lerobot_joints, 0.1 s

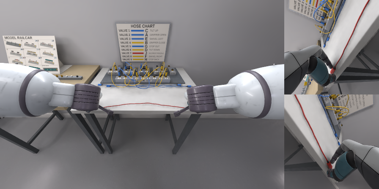R joints 146 57 -125 137 39 -95 73, 619 -308 868, 6 -57 -82, 100 1 6, 10, tips 21 37 153, 23 80 154, 9 55 89. L joints 144 56 -122 137 41 -96 73, 621 296 869, 4 57 -82, -100 0 -5, 9, tips 21 -39 153, 23 -83 154, 9 -54 87. Torso joints 312. Base. Head 0 40. Camera 254 0 1272, 77 0 -64, 0 -100 0
{"right_j1.pos": 146.4, "right_j2.pos": 57.0, "right_j3.pos": -124.7, "right_j4.pos": 137.3, "right_j5.pos": 39.1, "right_j6.pos": -94.6, "right_j7.pos": 72.6, "right_grip.pos": 9, "right_thumb_x.pos": 21.1, "right_thumb_y.pos": 37.0, "right_thumb_z.pos": 152.7, "right_index_x.pos": 23.1, "right_index_y.pos": 80.5, "right_index_z.pos": 154.2, "right_middle_x.pos": 9.0, "right_middle_y.pos": 54.6, "right_middle_z.pos": 89.0, "left_j1.pos": 144.4, "left_j2.pos": 55.7, "left_j3.pos": -121.9, "left_j4.pos": 136.7, "left_j5.pos": 40.5, "left_j6.pos": -96.0, "left_j7.pos": 72.5, "left_grip.pos": 8, "left_thumb_x.pos": 20.5, "left_thumb_y.pos": -38.7, "left_thumb_z.pos": 152.6, "left_index_x.pos": 22.9, "left_index_y.pos": -83.1, "left_index_z.pos": 154.5, "left_middle_x.pos": 8.8, "left_middle_y.pos": -54.0, "left_middle_z.pos": 86.6, "t1.pos": 312.2, "forward.pos": 0.0, "left.pos": 0.0, "turn_left.pos": 0.0, "pan.pos": 0.0, "tilt.pos": 40.0}

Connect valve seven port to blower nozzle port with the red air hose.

{"right_j1.pos": 146.1, "right_j2.pos": 56.8, "right_j3.pos": -124.9, "right_j4.pos": 137.3, "right_j5.pos": 38.7, "right_j6.pos": -94.7, "right_j7.pos": 72.7, "right_grip.pos": 9, "right_thumb_x.pos": 20.7, "right_thumb_y.pos": 37.3, "right_thumb_z.pos": 152.7, "right_index_x.pos": 22.7, "right_index_y.pos": 82.5, "right_index_z.pos": 154.7, "right_middle_x.pos": 8.0, "right_middle_y.pos": 54.6, "right_middle_z.pos": 91.9, "left_j1.pos": 144.2, "left_j2.pos": 55.5, "left_j3.pos": -122.1, "left_j4.pos": 136.9, "left_j5.pos": 39.9, "left_j6.pos": -96.4, "left_j7.pos": 72.9, "left_grip.pos": 9, "left_thumb_x.pos": 20.7, "left_thumb_y.pos": -37.8, "left_thumb_z.pos": 152.6, "left_index_x.pos": 22.7, "left_index_y.pos": -82.8, "left_index_z.pos": 154.5, "left_middle_x.pos": 8.8, "left_middle_y.pos": -54.2, "left_middle_z.pos": 88.4, "t1.pos": 312.1, "forward.pos": 0.1, "left.pos": 0.0, "turn_left.pos": 0.0, "pan.pos": -0.1, "tilt.pos": 40.0}
